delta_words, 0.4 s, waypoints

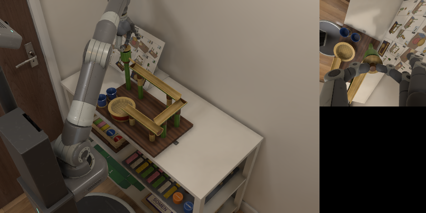R -182 1055 1470, 2 100 5, 38 -5 92, 13, tips 0 -19 157, 30 100 173, 0 17 160, -30 101 173. Base. Camera 1371, 0 71 70, 100 0 0

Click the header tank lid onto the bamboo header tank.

R down 10 tipaway 0 close 13t500502499i500501500m500495498r500501499 B500500500
